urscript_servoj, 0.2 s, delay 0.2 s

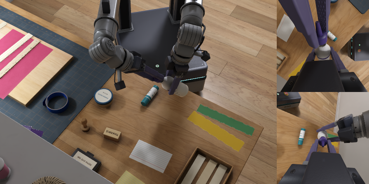R joints 16 182 182 42 -100 -160, 786 -214 168, 0 69 -73, 52 62 59, 30. L joints -21 181 204 11 -85 -69, 784 -164 109, 0 -21 -98, -100 0 0, 47. Torso joints 613. Camera 1498 -409 1116, -57 11 -81, 21 98 -2
servoj([0.2745, 0.182, 0.182, 0.7383, -1.7538, -2.7941]) # right
rq_move(160) # right
servoj([-0.3691, 0.181, 0.204, 0.1963, -1.4904, -1.2058]) # left
rq_move(105) # left
set_torso([0.613])

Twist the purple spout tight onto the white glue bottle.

servoj([0.2724, 0.181, 0.181, 0.7295, -1.7503, -2.7944]) # right
rq_move(255) # right
servoj([-0.3684, 0.181, 0.204, 0.2099, -1.4888, -1.2068]) # left
rq_move(136) # left
